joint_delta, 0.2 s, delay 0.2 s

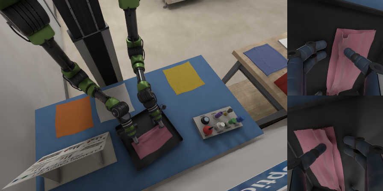R joints -21 2 92 -31 -43 -142, 586 -83 852, 31 0 -95, -95 6 -31, 33, tips 0 -26 145, 12 25 147, -12 24 146. L joints -21 2 93 -30 -43 -143, 586 88 852, 31 0 -95, 95 6 31, 33, tips 0 26 145, 12 -25 146, -12 -24 147. Torso joints 688. Base. Camera 768 -104 1738, -41 23 -88, 53 85 -3

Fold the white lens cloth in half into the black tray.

R502508520530462466508t500496500i500504500m500504500 L504506521531465468508t500504500i500496500m500496500 B500500500
